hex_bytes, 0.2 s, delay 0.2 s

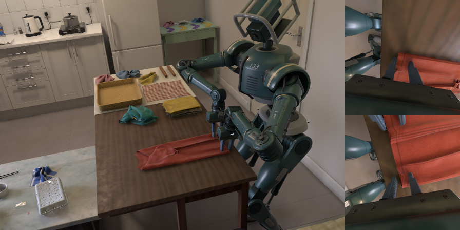R 161 855 1328, -7 98 -18, -96 -11 -24, 30. L 186 857 1203, -16 98 13, -96 -12 -24, 30. Base. Camera 1656, -4 48 88, 100 9 0

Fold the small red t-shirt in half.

7FA7FC81F800800800B9780B80180C800800800B8E800800800
